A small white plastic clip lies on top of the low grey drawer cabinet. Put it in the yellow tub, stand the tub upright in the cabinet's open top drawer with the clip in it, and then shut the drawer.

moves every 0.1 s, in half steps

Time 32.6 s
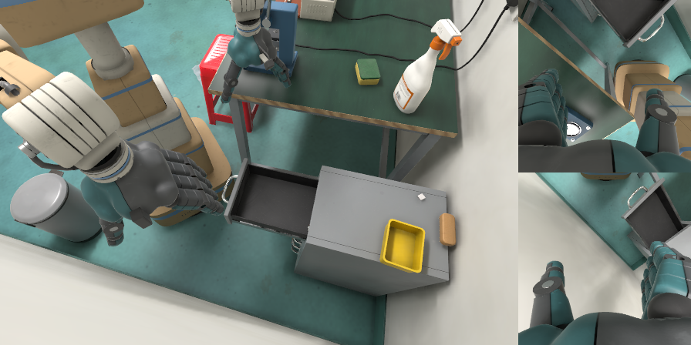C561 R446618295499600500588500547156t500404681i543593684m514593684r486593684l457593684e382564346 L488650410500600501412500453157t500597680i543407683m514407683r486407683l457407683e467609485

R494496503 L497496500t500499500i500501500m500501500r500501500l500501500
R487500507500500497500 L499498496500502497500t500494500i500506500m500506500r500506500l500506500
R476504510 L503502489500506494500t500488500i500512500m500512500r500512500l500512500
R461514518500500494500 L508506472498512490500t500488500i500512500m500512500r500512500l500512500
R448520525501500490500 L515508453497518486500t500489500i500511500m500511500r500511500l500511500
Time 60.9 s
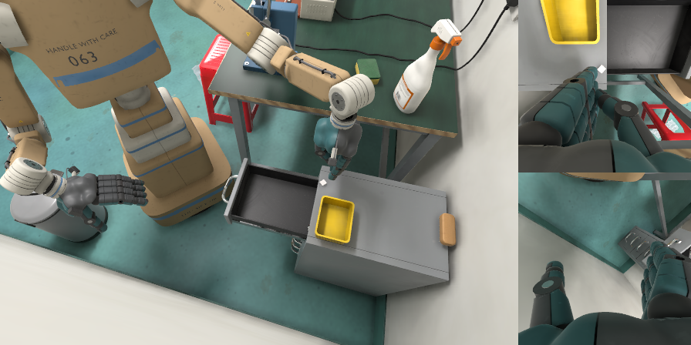C561 R374702329547588499578460548156t500404681i543593684m514593684r486593684l457593684e296672392 L543678358498600500404498528000t500487679i543476697m514476697r486476697l457476697e499631425

R499456501e508462497 L499454501e493454490
R497458500e508462497 L497456503t500473480e493454490
R497460500e508460497 L496458501e493454490
R499458501e508460497 L496458501m500507499r500507499e491454489
R499458501e508460497 L497458500e493454487
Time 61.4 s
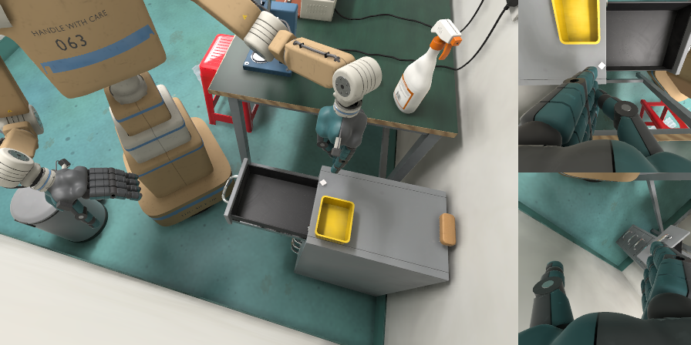C561 R374690329547588499578459548156t500404681i543593684m514593684r486593684l457593684e297661393 L543666358498600500404498528000t500487679i543476697m514476697r486476697l457476697e497619424

R499466501e510462501 L499464501t500473480e491456489
R499480501e510470504 L497478503e491466489
hold
R496498501 Lt500473480
hold
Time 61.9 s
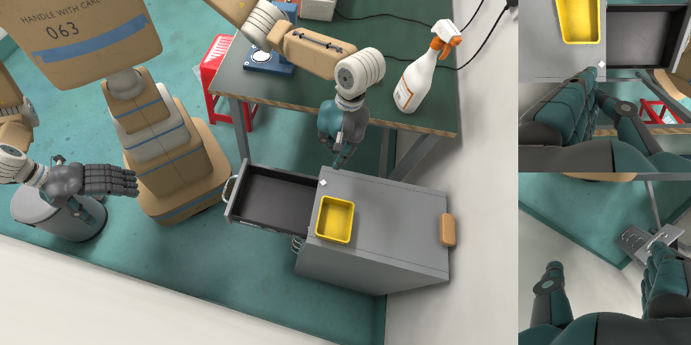C561 R374686330547588499578459548156t500404681i543593684m514593684r486593684l457593684e298655394 L543662358498600500404498528000t500487679i543475697m514475697r486475697l457476697e496613424

hold
hold
Lt500481486i500508499m500504500r500504500l500508499
Lt500503499i500491500m500492500r500492500l500491500
Lt500534509i500462498m500459498r500459498l500462498
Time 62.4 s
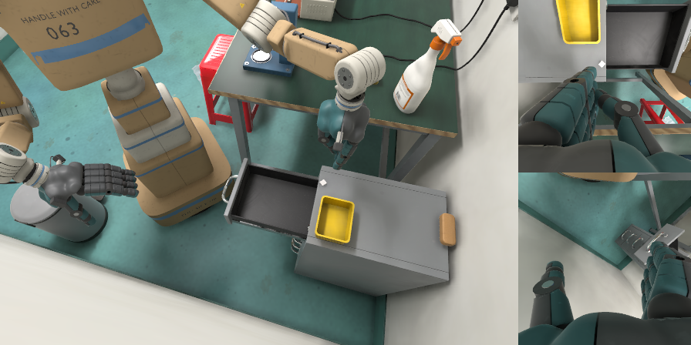C561 R374685330547588499578460548156t500404681i543593684m514593684r486593684l457593684e298655394 L543662359498600500404498528000t500488679i543472697m514472697r486472697l457472697e496613424

Lt500578508i500441490m500440491r500440491l500441490
Lt500606500i500442487m500445490r500445490l500442487
Lt500583497i500460487m500468492r500468492l500460487
Lt500557490i500484492m500480493r500480493l500484492
Lt500534489i500493495l500493495
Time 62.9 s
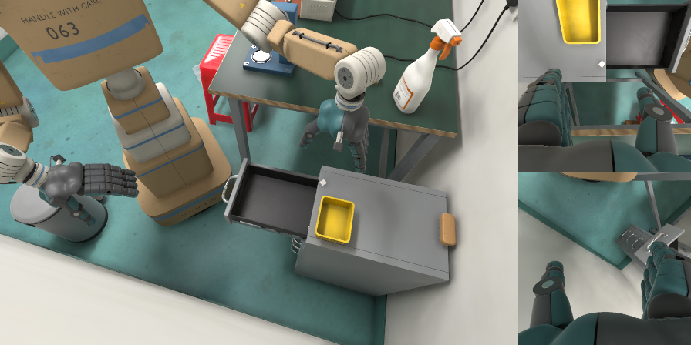C561 R374685330547588499578460548156t500404681i543593684m514593684r486593684l457593684e298655394 L543662359498600500404498528148t500583685i543409686m514409686r486409686l457409686e496613424

Lt500519493i500496497l500496497
L497498500500500497500t500505496i500503498m500502499r500502499l500503498
L496504499500500494500t500493498i500510498m500509499r500509499l500510498
L494514497497500492500t500489499i500512498m500511499r500511499l500512498
L491524495496500487500t500489499
